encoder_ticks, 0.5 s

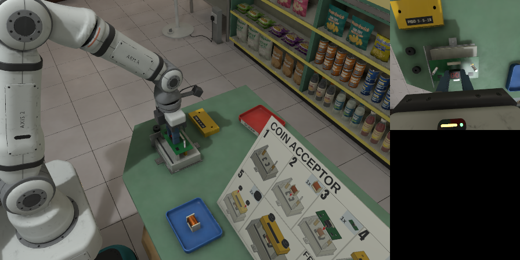R joints -6 14 123 0 42 7, 470 42 84, 1 0 -100, -2 -100 0, 26. Torso joints 422. Base. Camera 195 -640 807, 33 64 -69, 87 -49 -4
1981,2203,3453,2046,2530,2130,26,422,0,0,2048

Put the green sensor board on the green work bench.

1982,2180,3435,2047,2572,2129,18,422,0,0,2048
